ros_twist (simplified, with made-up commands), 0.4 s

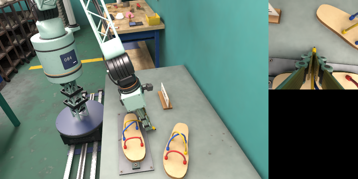R 935 -155 820, 19 17 -97, 66 -75 0, 5. Base. Camera 1294 -630 1465, -54 61 -59, 79 61 -9

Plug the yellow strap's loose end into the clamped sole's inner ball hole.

twist: {linear: {x: 0.001, y: 0.000, z: 0.020}, angular: {x: -0.07, y: 0.08, z: -0.01}}
gripper: {position: 0.000}
cmd_vel: {linear: {x: 0.000, y: 0.000}, angular: {z: 0.000}}
